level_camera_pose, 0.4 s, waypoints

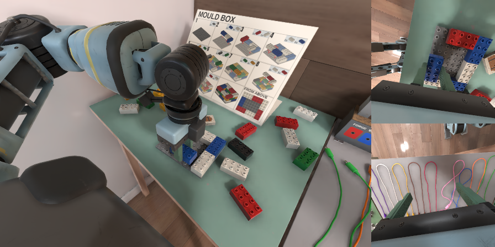R 464 215 -115, 1 100 -1, -82 1 57, 110. L -5 323 238, -1 100 0, 61 0 79, 31. Base. Head 35 44. Camera 371, 0 69 72, 100 0 0
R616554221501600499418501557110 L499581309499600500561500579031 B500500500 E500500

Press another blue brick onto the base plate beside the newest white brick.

L499585309499600500561500579000
